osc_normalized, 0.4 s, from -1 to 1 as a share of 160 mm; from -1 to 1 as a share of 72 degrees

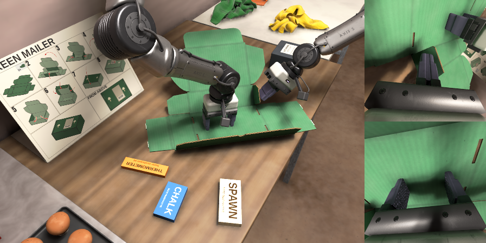R 237 -78 815, 0 0 -100, -5 -100 0, 70. L 198 89 862, -6 -67 -74, -7 -74 67, 0. Base. Camera 883 -360 1476, -71 18 -69, 26 97 -1

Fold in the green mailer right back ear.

[0.000, 0.000, 0.000, 0.000, 0.000, 0.000, -0.50, -0.102, -0.252, -0.087, 0.000, 0.000, 0.000, 0.99, 0.000, 0.000, 0.000]
